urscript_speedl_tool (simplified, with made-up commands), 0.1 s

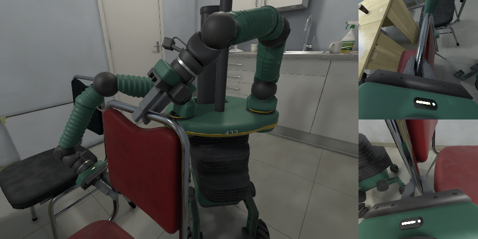R -254 514 503, 78 55 -29, -29 -9 -95, 22. L -99 165 408, -70 72 1, 54 52 66, 22. Base. Camera 1029, -1 39 92, 100 3 0

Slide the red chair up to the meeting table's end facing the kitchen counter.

right: speedl(in_tool([0.000, 0.000, 0.000, 0.00, 0.00, 0.00]), a=5)
right: rq_move(255)
left: speedl(in_tool([0.000, 0.000, 0.000, 0.00, 0.00, 0.00]), a=5)
left: rq_move(254)
set_base([0.041, -0.060, -0.05])
